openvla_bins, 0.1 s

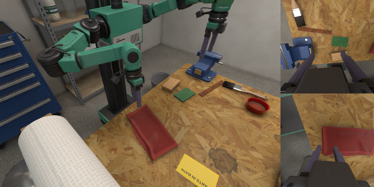R -15 39 647, 8 80 59, 46 50 -74, 37. L 316 -197 664, 2 74 68, -69 50 -52, 80. Camera 540, -2 -74 -67

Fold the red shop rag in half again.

127 134 134 128 128 128 117 128 128 128 128 128 128 255
